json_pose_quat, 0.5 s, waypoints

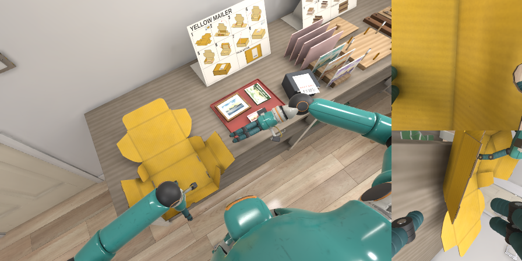R 402 -169 935, 24 83 -50, -31 55 77, 73, tips 0 -46 146, 12 45 147, -12 45 147. L 326 138 812, 6 -2 -100, -100 0 -6, 126, tips 0 73 146, 12 -72 147, -12 -73 146. Base. Camera 158 70 1609, 45 -15 -88, -48 -87 -11
{"right": {"position": [0.402, -0.169, 0.935], "rotation": [0.184, -0.080, 0.862, 0.465], "gripper": 0.073, "thumb": [0.000, -0.046, 0.146], "index": [0.012, 0.045, 0.147], "middle": [-0.012, 0.045, 0.147]}, "left": {"position": [0.326, 0.138, 0.812], "rotation": [0.015, -0.707, 0.707, -0.029], "gripper": 0.126, "thumb": [0.000, 0.073, 0.146], "index": [0.012, -0.072, 0.147], "middle": [-0.012, -0.073, 0.146]}, "base": [0.000, 0.000, 0.000]}

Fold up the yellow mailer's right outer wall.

{"right": {"position": [0.446, -0.194, 0.895], "rotation": [0.256, -0.318, 0.800, 0.439], "gripper": 0.096, "thumb": [0.000, -0.058, 0.146], "index": [0.012, 0.057, 0.147], "middle": [-0.012, 0.057, 0.147]}, "left": {"position": [0.324, 0.139, 0.803], "rotation": [-0.005, -0.706, 0.708, -0.010], "gripper": 0.113, "index": [0.012, -0.069, 0.148], "middle": [-0.012, -0.063, 0.149]}, "base": [-0.001, 0.000, 0.000]}
